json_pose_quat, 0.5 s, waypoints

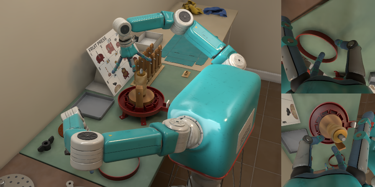R 463 -41 1029, -15 -13 -98, -77 63 3, 32, tips 0 -22 123, 92 0 112, 0 22 123, -95 0 110. L 369 352 832, -29 -18 -94, 78 52 -34, 40, tips 0 31 123, 96 0 108, 0 -22 124, -96 0 108. Base. Camera -257 950 1760, 45 -67 -59, -83 -56 0
{"right": {"position": [0.463, -0.041, 1.029], "rotation": [0.098, 0.428, -0.898, 0.028], "gripper": 0.032, "thumb": [0.000, -0.022, 0.123], "index": [0.092, 0.000, 0.112], "middle": [0.000, 0.022, 0.123], "ring": [-0.095, 0.000, 0.110]}, "left": {"position": [0.369, 0.352, 0.832], "rotation": [0.084, -0.467, -0.867, 0.151], "gripper": 0.040, "thumb": [0.000, 0.031, 0.123], "index": [0.096, 0.000, 0.108], "middle": [0.000, -0.022, 0.124], "ring": [-0.096, 0.000, 0.108]}, "base": [0.000, 0.000, 0.000]}

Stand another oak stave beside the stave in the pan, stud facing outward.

{"right": {"position": [0.551, -0.159, 1.003], "rotation": [0.076, 0.675, -0.730, 0.066], "thumb": [0.000, -0.022, 0.122], "index": [0.094, 0.000, 0.110], "middle": [0.000, 0.023, 0.124], "ring": [-0.097, 0.000, 0.108]}, "left": {"position": [0.368, 0.352, 0.833], "rotation": [0.084, -0.468, -0.867, 0.151], "gripper": 0.016, "thumb": [0.000, 0.017, 0.123], "index": [0.097, 0.000, 0.108], "middle": [0.000, -0.017, 0.124], "ring": [-0.095, 0.000, 0.108]}, "base": [0.000, 0.000, -0.001]}
